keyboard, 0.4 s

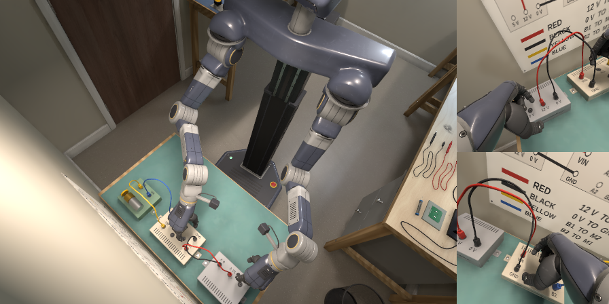R -66 900 176, 21 96 -20, -65 -2 -76, 27, tips 15 17 125, 15 76 125, 6 44 72, -10 41 64, -22 40 57. L 127 881 58, -22 96 17, 66 2 76, 28, tips 15 -17 124, 15 -76 125, 7 -43 71, -10 -41 62, -22 -40 56. Base. Camera 1819, 7 87 49, 100 -8 0

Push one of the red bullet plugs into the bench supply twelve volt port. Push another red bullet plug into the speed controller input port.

R> d46 r7 w54 ring 0 0 1 little 0 0 2 L> d47 r8 w55 ring 0 0 3 little 1 1 1
